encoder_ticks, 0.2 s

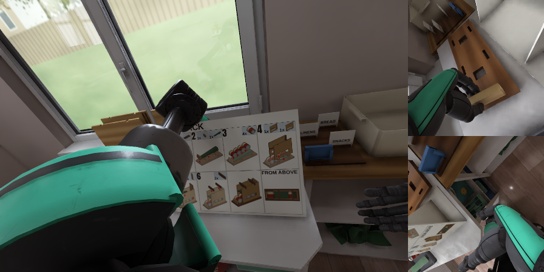R joints 71 -2 -47 59 79 -92 76, 498 165 121, -74 64 -21, 36 12 -92, 96, tips 15 -12 123, 21 106 124, 4 106 125, -13 107 122, -28 104 102. L joints 110 50 119 37 83 88 52, 360 724 72, -16 15 -98, -73 65 22, 12, tips 14 -32 124, 21 -58 125, 4 -60 125, -13 -54 122, -28 -56 109. Torso joints 128. Base. Head 63 27. Camera 168 82 519, 26 80 -54, 86 -45 -25
2854,2020,1509,2717,2949,1006,2916,96,15,-12,123,21,106,124,4,106,125,-13,107,122,-28,104,102,3301,2618,3400,2474,2990,3048,2640,12,14,-32,124,21,-58,125,4,-60,125,-13,-54,122,-28,-56,109,128,0,0,2048,2769,2350

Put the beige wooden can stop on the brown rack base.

2854,2020,1509,2718,2949,1006,2916,96,15,-12,123,21,106,124,4,106,125,-13,107,122,-28,104,102,3304,2614,3403,2486,2995,3043,2643,0,15,-42,121,20,-50,122,4,-56,123,-12,-54,122,-28,-56,109,128,0,0,2048,2769,2350
